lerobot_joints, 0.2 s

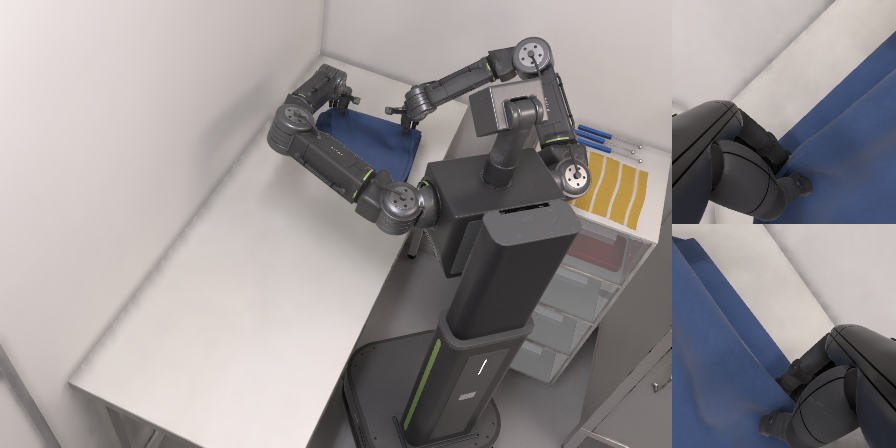R joints 120 6 -125 104 81 -67 118, 500 9 946, -6 3 -100, 94 -34 -7, 4, tips 12 24 104, 18 41 105, 3 39 106, -11 37 102, -23 70 92. L joints 104 42 -113 87 98 -42 5, 611 165 945, -3 2 -100, -79 61 3, 0, tips 19 -31 103, 17 -46 106, 3 -40 106, -11 -38 102, -23 -40 92. Torso joints 680. Base. Camera -806 708 2268, 59 -24 -77, -27 -96 9
{"right_j1.pos": 120.4, "right_j2.pos": 5.6, "right_j3.pos": -124.8, "right_j4.pos": 103.8, "right_j5.pos": 81.4, "right_j6.pos": -66.8, "right_j7.pos": 117.9, "right_grip.pos": 5, "right_thumb_x.pos": 11.6, "right_thumb_y.pos": 23.7, "right_thumb_z.pos": 104.3, "right_index_x.pos": 18.3, "right_index_y.pos": 41.2, "right_index_z.pos": 105.2, "right_middle_x.pos": 3.0, "right_middle_y.pos": 39.4, "right_middle_z.pos": 105.5, "right_ring_x.pos": -10.6, "right_ring_y.pos": 36.8, "right_ring_z.pos": 101.9, "right_little_x.pos": -23.4, "right_little_y.pos": 70.0, "right_little_z.pos": 92.4, "left_j1.pos": 103.7, "left_j2.pos": 42.3, "left_j3.pos": -113.3, "left_j4.pos": 87.0, "left_j5.pos": 98.2, "left_j6.pos": -41.7, "left_j7.pos": 5.0, "left_grip.pos": 0, "left_thumb_x.pos": 19.0, "left_thumb_y.pos": -30.6, "left_thumb_z.pos": 103.5, "left_index_x.pos": 17.3, "left_index_y.pos": -45.8, "left_index_z.pos": 106.2, "left_middle_x.pos": 2.8, "left_middle_y.pos": -40.1, "left_middle_z.pos": 106.3, "left_ring_x.pos": -10.9, "left_ring_y.pos": -38.1, "left_ring_z.pos": 101.8, "left_little_x.pos": -23.1, "left_little_y.pos": -40.0, "left_little_z.pos": 92.0, "t1.pos": 680.0, "forward.pos": 0.0, "left.pos": 0.0, "turn_left.pos": 0.0}

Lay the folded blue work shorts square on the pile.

{"right_j1.pos": 116.7, "right_j2.pos": 6.6, "right_j3.pos": -125.8, "right_j4.pos": 101.2, "right_j5.pos": 78.7, "right_j6.pos": -66.8, "right_j7.pos": 118.7, "right_grip.pos": 0, "right_thumb_x.pos": 19.2, "right_thumb_y.pos": 69.1, "right_thumb_z.pos": 76.1, "right_index_x.pos": 13.7, "right_index_y.pos": 14.6, "right_index_z.pos": 88.3, "right_middle_x.pos": 4.7, "right_middle_y.pos": 26.0, "right_middle_z.pos": 97.1, "right_ring_x.pos": -9.0, "right_ring_y.pos": 31.8, "right_ring_z.pos": 98.7, "right_little_x.pos": -23.4, "right_little_y.pos": 70.0, "right_little_z.pos": 92.3, "left_j1.pos": 100.5, "left_j2.pos": 38.5, "left_j3.pos": -112.5, "left_j4.pos": 81.5, "left_j5.pos": 99.4, "left_j6.pos": -40.9, "left_j7.pos": 2.2, "left_grip.pos": 0, "left_thumb_x.pos": 19.4, "left_thumb_y.pos": -70.7, "left_thumb_z.pos": 75.6, "left_index_x.pos": 15.4, "left_index_y.pos": -18.0, "left_index_z.pos": 90.7, "left_middle_x.pos": 4.7, "left_middle_y.pos": -25.7, "left_middle_z.pos": 97.1, "left_ring_x.pos": -10.9, "left_ring_y.pos": -38.8, "left_ring_z.pos": 102.6, "left_little_x.pos": -23.1, "left_little_y.pos": -40.0, "left_little_z.pos": 92.0, "t1.pos": 678.9, "forward.pos": 0.0, "left.pos": 0.0, "turn_left.pos": 0.0}
